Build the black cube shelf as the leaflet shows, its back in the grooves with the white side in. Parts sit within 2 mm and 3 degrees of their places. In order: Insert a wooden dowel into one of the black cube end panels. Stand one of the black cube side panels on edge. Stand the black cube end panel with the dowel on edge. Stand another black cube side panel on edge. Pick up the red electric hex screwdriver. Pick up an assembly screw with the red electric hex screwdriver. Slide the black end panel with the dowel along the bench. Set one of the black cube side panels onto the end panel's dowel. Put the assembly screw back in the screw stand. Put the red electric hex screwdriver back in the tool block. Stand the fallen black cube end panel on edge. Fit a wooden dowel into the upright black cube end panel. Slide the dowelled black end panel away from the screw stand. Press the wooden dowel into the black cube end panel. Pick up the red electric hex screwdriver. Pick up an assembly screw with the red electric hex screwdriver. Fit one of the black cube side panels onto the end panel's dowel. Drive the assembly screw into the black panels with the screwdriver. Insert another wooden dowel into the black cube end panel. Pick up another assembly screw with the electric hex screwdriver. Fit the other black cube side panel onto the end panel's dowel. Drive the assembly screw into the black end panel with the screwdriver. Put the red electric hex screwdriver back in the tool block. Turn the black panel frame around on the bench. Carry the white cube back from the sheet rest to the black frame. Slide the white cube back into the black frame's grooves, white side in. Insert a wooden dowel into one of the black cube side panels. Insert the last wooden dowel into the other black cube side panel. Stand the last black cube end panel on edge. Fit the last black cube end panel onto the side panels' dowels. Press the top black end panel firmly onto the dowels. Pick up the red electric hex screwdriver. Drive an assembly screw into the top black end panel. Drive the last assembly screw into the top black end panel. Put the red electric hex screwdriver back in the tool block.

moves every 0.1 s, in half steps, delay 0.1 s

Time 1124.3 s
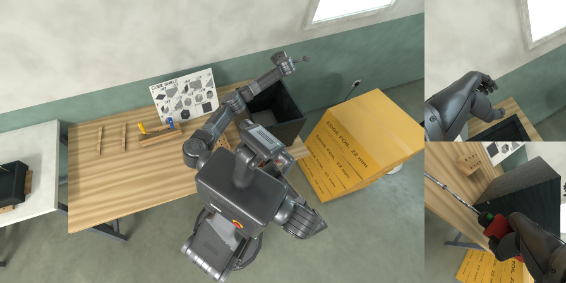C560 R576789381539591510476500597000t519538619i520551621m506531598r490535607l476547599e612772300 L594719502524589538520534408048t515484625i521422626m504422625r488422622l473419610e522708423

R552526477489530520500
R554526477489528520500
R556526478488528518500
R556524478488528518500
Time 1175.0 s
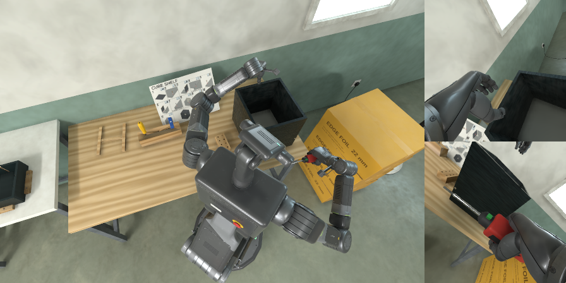C560 R628774382494598519462480590000t519538619i520551621m506531598r490535607l476545597e628760282 L562719478515598515469519407048t515484624i521422625m504421625r488422622l472420609e483721433

R502466504525476479500 L466492472497516503500
R501466506526478477500 L464494474497516503500
R501466506524480476500 L464496474498516506500
R501466506526480474500 L466498472496516505500
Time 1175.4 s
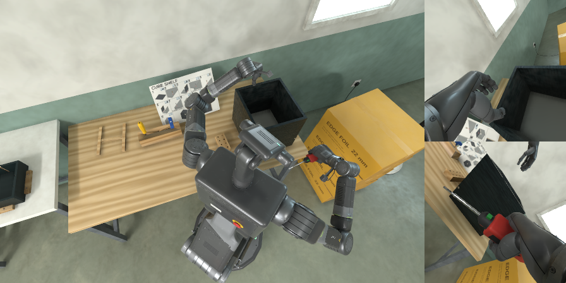C560 R629768384505592538443472577000t519538619i520551621m506531598r490535607l476545597e628760280 L555717472513598512458516411048t515484624i521422625m504421625r488422622l472420609e477721432

R502466504526480474500 L466498472496516505500
R502466504526480474500 L466502472496516505500
R502466504526482474500 L467502474498516506500
R501464506524484473500 L467504474498514506500e458498495
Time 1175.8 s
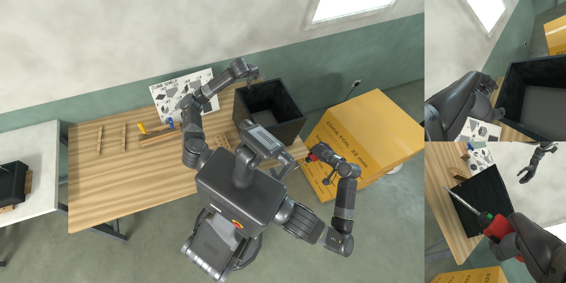C560 R630762386514583554428471563000t519538619i520551621m506531598r490535607l476545597e628759278 L549718467511599509448513416048t515484624i521422625m504421625r488422622l472420609e470722432

R502464504524484473500 L466504472497514503500e459498493
R502464504525484472500 L466504472496516505500
R500466503525486472500 L466504472496516505500
R500464503525486472500 L466504472498516506500
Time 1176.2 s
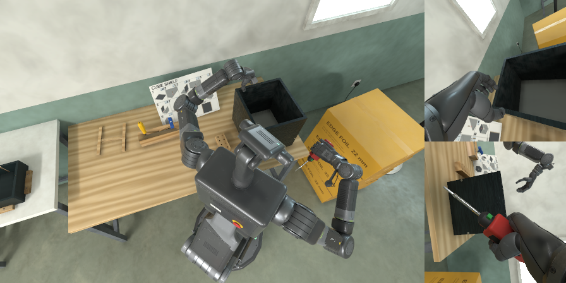C560 R631755388521569569417475550000t519538619i520551621m506531598r490535607l476545597e628759277 L542719462508599506439510421048t515484624i521422625m504421625r488422622l472420609e463722430

R500464503524488470500 L466506472499516504500
R500464503524488470500 L466504472497516503500
R500464500525488469500 L466504472496516505500
R500462500525490469500 L466504472496516505500
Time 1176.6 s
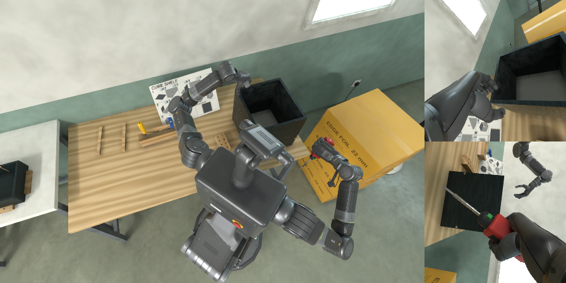C560 R631748389527551581409485540000t519538619i520551621m506531598r490535607l476545597e627760276 L536720457506600504431507428048t515484624i521422625m504421625r488422622l472420609e456722428

R500462500524490470500 L467504474498514506500
R498464499522492469500 L469504472498514506500
R500464497524492468500 L467504474498516506500
R500466497522494469500 L467504474496516505500
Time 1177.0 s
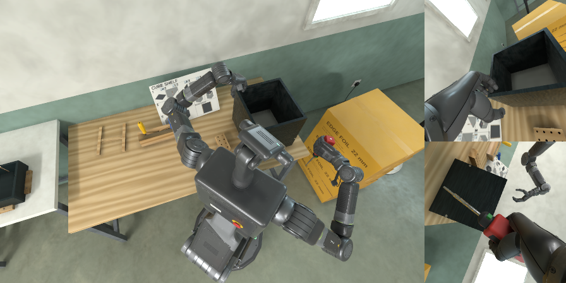C560 R631740389530531590405498533000t519538619i520551621m506531598r490535607l476545597e627760275 L530722452502600502424503435048t515484624i521422625m504421625r488422622l472420609e449722426

R500466497521494471500 L470504476497514503500
R500472497516496477500 L475504480497510503500
R500480497514496483500 L483502483499508502500
R501488498
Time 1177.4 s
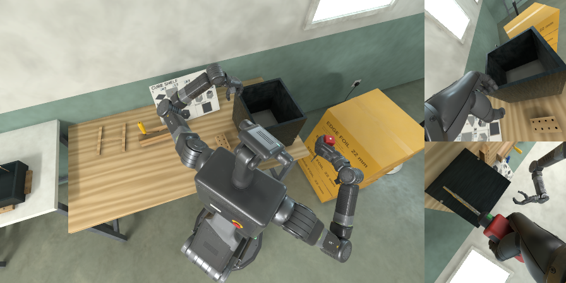C560 R631734389531513594405512530000t519538619i520551621m506531598r490535607l476545597e625761274 L524723447500600500418500442048t515484624i521422625m504421625r488422622l472420609e443721423

hold
R500496500498500499500
hold
R498498499 L498498499
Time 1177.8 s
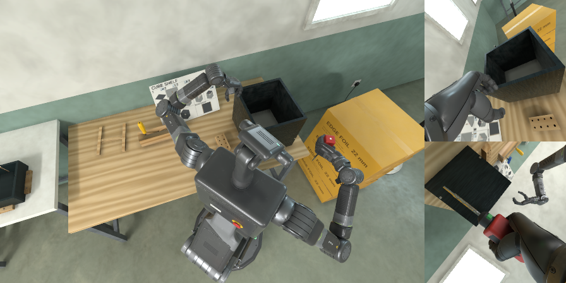C560 R631733389531510595405514529000t519538619i520551621m506531598r490535607l476545597e625761274 L524723447500600500418500443048t515484624i521422625m504421625r488422622l472420609e442721423

B498502502
B490509509
B479519520
L490498497500500500500 B467528530
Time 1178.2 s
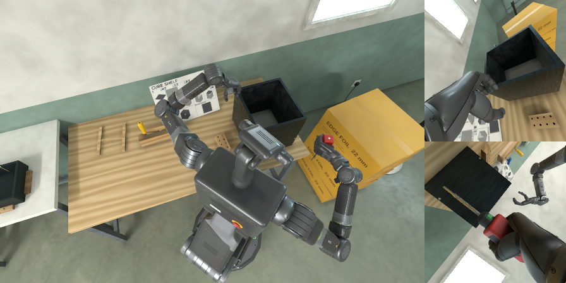C560 R630734390530510595405513528000t519538619i520551621m506531598r490535607l476545597e624761274 L522723447500600500418500443048t515484624i521422625m504421625r488422622l472420609e439721422

B459535537
B453540541
B452542543
B454539541
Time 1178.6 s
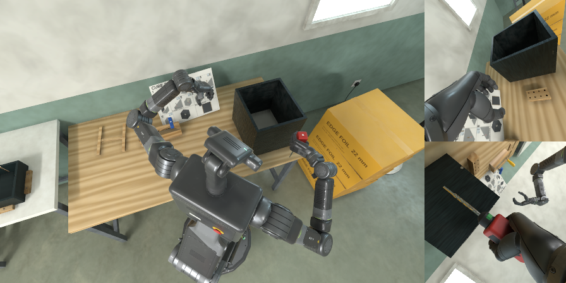C560 R596733395519510598402514517000t519538619i520551621m506531598r490535607l476545597e608761279 L482723439500600500425500434048t515484624i521422625m504421625r488422622l472420609e408721407

B458535538
B467528530
B477520522
B489510511
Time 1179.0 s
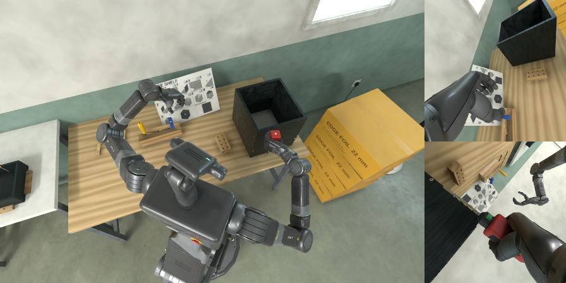C560 R567733396509510599401514508000t519538619i520551621m506531598r490535607l476545597e589761282 L449723428500600500432500426048t515484624i521422625m504421625r488422622l472420609e378721389

B496504508
B499504514
B497508529
B494512544
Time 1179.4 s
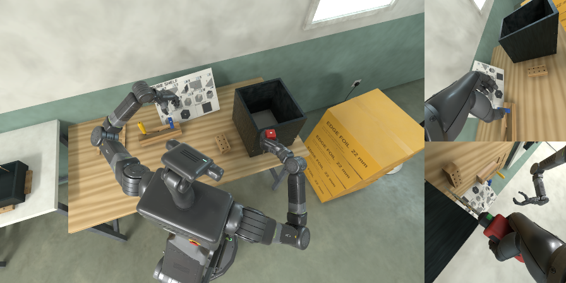C560 R563734399505510599401513504000t519538619i520551621m506531598r490535607l476545597e586761285 L444723427499600500435499424048t515484624i521422625m504421625r488422622l472420609e372721384

B491516557
B490519566
B489521573
B488521577
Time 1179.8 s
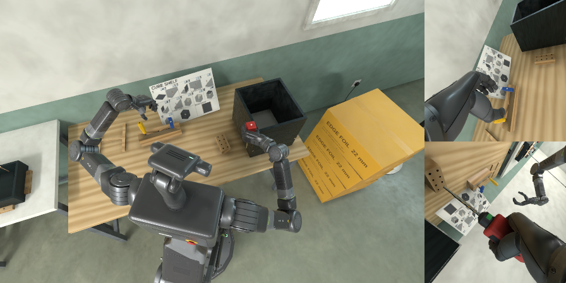C560 R536733411488510599402514487000t519538619i520551621m506531598r490535607l476545597e581761300 L415723418500600500449500414048t515484624i521422625m504421625r488422622l472420609e353721366

L503498500 B488521578
B489520576
B490519571
B491517564
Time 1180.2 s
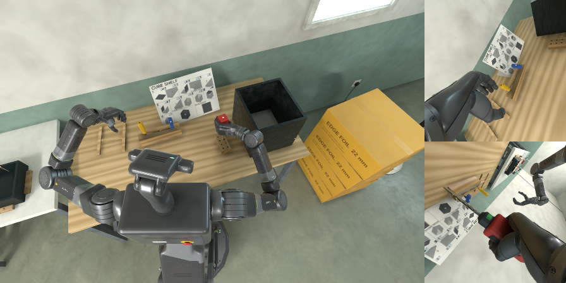C560 R502733420467510594407514466000t519538619i520551621m506531598r490535607l476545597e569761322 L381723400500600500469500405048t515484624i521422625m504421625r488422622l472420609e333721336

B492515554
B494512542
B496508528
B498504513
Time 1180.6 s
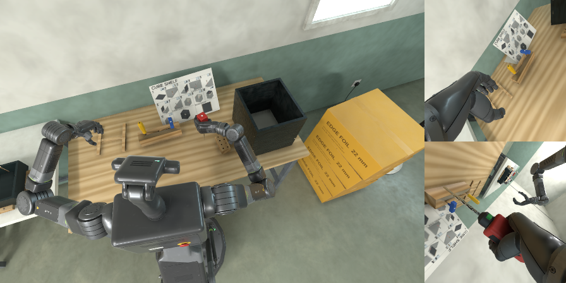C560 R477733421454510588413514453000t519538619i520551621m506531598r490535607l476545597e557761335 L361723384500600500483500401048t515484624i521422625m504421625r488422622l472420609e322721311

hold
hold
hold
hold
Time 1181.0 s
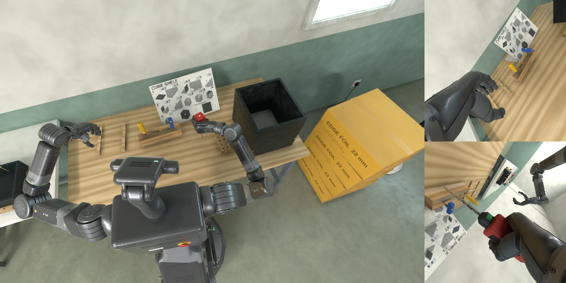C560 R476733421453510588413514452000t519538619i520551621m506531598r490535607l476545597e555761337 L360723383500600500484500401048t515484624i521422625m504421625r488422622l472420609e321721307

hold
R477500507500502500500
R451504519500504500500
R420508533498506499500
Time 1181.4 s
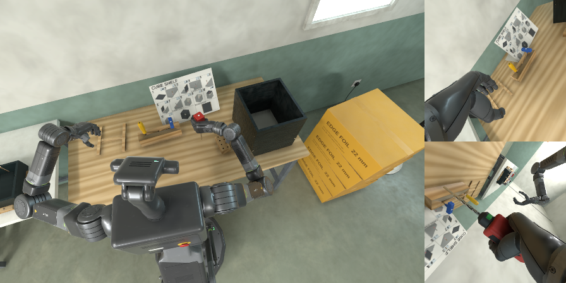C560 R473734422453510588413514452000t519538619i520551621m506531598r490535607l476545597e555761338 L360723383500600500484500401048t515484624i521422625m504421625r488422622l472420609e321721307

R402510542498508499500
R391512543498510499500e406522556
R387514545500510500500e393522550
R388512543500510500500e391518543
